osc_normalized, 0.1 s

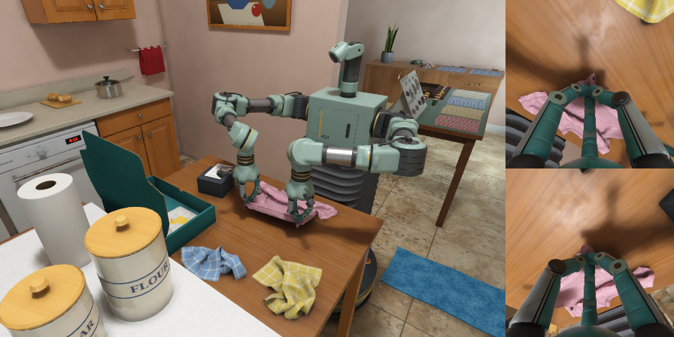R 527 -139 79, 0 0 -100, -94 -34 0, 0, tips 0 -7 147, 6 0 147, -8 5 148. L 507 62 80, 0 0 -100, 98 -17 0, 0, tips 0 5 147, 6 -5 147, -8 -5 147. Base. Camera 1211 426 710, -68 -54 -50, -61 79 -1

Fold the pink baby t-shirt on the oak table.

[-0.030, -0.002, 0.028, 0.000, 0.000, 0.000, 0.34, 0.000, 0.000, 0.000, 0.000, 0.000, 0.000, 0.000, 0.000, 0.000, -0.019, 0.000, 0.031, 0.000, 0.002, -0.014, 0.37, 0.000, 0.000, 0.000, 0.000, 0.000, 0.000, 0.000, 0.000, 0.000, 0.000, 0.000, 0.000]
